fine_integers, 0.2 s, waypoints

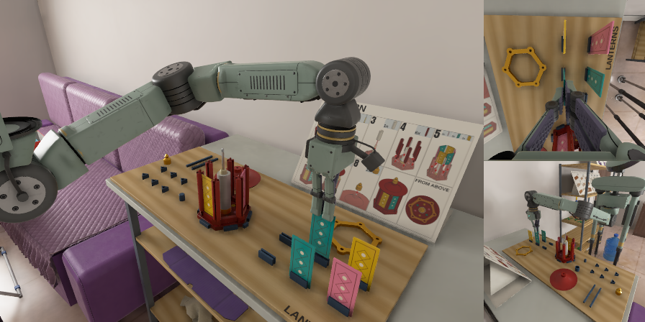R 611 -422 151, 0 0 -100, -100 5 0, 2. Base. Camera 147 -607 480, 69 59 -43, 65 -76 0
61095,-42243,15144,21598,-22797,-18,219,0,0,0

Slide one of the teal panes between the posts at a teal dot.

60757,-39684,17744,22855,-21536,-17,0,-25,10,1
